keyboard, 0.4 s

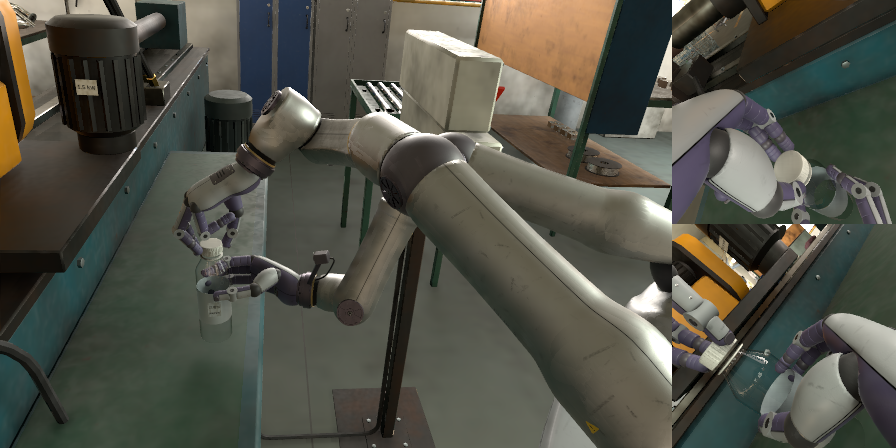R -179 522 769, -87 6 -48, -48 -1 87, 49, tips 18 19 137, 25 84 138, 5 84 138, -15 84 134. L -180 432 766, -4 100 4, 92 2 40, 34, tips 18 -28 137, 25 -79 138, 6 -78 138, -11 -28 71. Camera 629, 3 45 89, 100 -7 0

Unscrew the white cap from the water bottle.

R> x15 L> a1 s1 e26 z14 thumb -1 10 0 index 0 -3 0 middle 0 -4 0 ring 0 -1 13
